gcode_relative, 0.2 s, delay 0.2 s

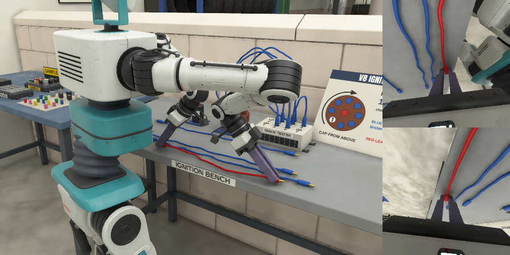R 371 -397 24, 28 -58 -77, 89 45 -1, 15. L 255 37 27, -26 52 -81, -90 -45 0, 15. Base. Camera -407 -948 521, 60 73 -34, 77 -64 -1

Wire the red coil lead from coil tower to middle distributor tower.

T1 G91 G1 X3.0 Y19.9 Z21.1 A11.6 B3.3 C-2.6 S0.4
T2 G91 G1 X16.0 Y-3.2 Z23.6 A-9.8 B-5.6 C0.9 S0.3
